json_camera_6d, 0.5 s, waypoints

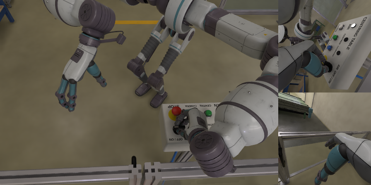R -178 5 644, 4 71 70, -67 54 -51, 119, tips 21 -14 152, 30 129 154, 6 130 155. L 159 133 713, -35 31 88, -34 84 -43, 6, tips 23 -45 152, 26 -74 155, 5 -69 154. Camera 1613, 3 -56 -83
{"right": {"position": [-0.178, 0.005, 0.644], "rotation": [0.738, 0.453, -0.500, -0.674, 0.537, -0.507], "gripper": 0.119, "thumb": [0.021, -0.014, 0.152], "index": [0.030, 0.129, 0.154], "middle": [0.006, 0.130, 0.155]}, "left": {"position": [0.159, 0.133, 0.713], "rotation": [0.876, 0.445, 0.184, -0.336, 0.839, -0.428], "gripper": 0.006, "thumb": [0.023, -0.045, 0.152], "index": [0.026, -0.074, 0.155], "middle": [0.005, -0.069, 0.154]}}

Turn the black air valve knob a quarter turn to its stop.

{"right": {"position": [-0.177, 0.005, 0.645], "rotation": [0.738, 0.454, -0.500, -0.674, 0.537, -0.507], "gripper": 0.119, "thumb": [0.021, -0.014, 0.152], "index": [0.030, 0.129, 0.154], "middle": [0.006, 0.130, 0.155]}, "left": {"position": [0.163, 0.133, 0.710], "rotation": [0.874, 0.459, 0.160, -0.360, 0.832, -0.421], "gripper": 0.000, "thumb": [0.025, -0.071, 0.142], "index": [0.029, -0.051, 0.147], "middle": [0.007, -0.061, 0.150]}}
